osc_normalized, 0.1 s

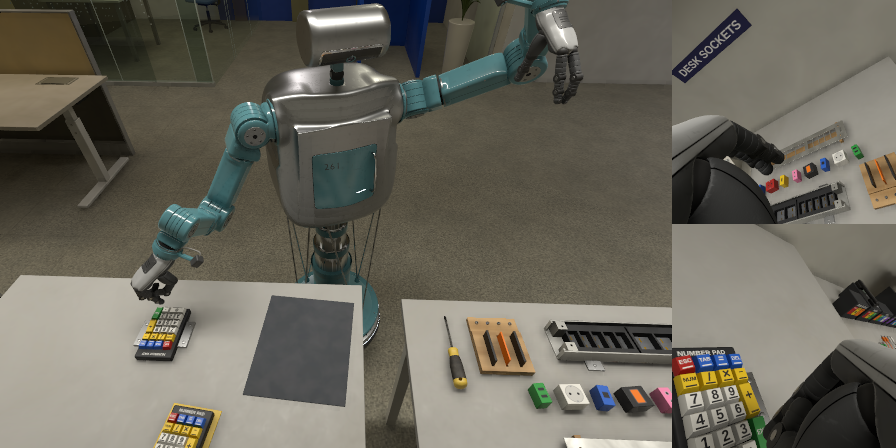R 302 -557 81, 0 -1 -100, 22 -97 1, 0, tips 23 46 81, 17 48 124, 6 44 75. L 397 320 530, 0 0 -100, -100 0 0, 96, tips 15 12 123, 21 -106 124, 4 -106 125. Base. Camera 939 -332 819, -69 26 -68, 35 94 0

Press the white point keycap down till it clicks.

[-0.014, 0.005, -0.038, -0.094, -0.019, -0.001, 1.00, 0.000, 0.000, 0.000, 0.000, 0.000, 0.000, 0.000, 0.000, 0.000, 0.000, 0.000, 0.000, 0.000, 0.000, 0.000, -1.00, 0.000, 0.000, 0.000, 0.000, 0.000, 0.000, 0.000, 0.000, 0.000, 0.000, 0.000, 0.000]
